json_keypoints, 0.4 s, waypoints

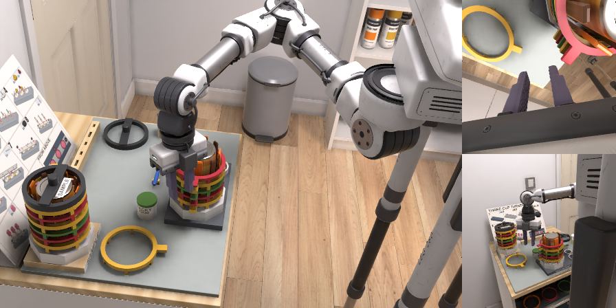R 629 43 178, -9 9 -99, -73 -69 0, 29. Base. Camera 512 894 1005, 2 -77 -64, -99 -9 8
{"arm": {"points": [639.9, 31.9, 297.3, 647.1, 59.8, 178.2, 611.5, 26.1, 178.3]}, "base": [0.0, 0.0, 0.000]}

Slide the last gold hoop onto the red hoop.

{"arm": {"points": [662.2, 65.2, 263.1, 653.7, 92.8, 144.1, 642.0, 45.2, 144.0]}}
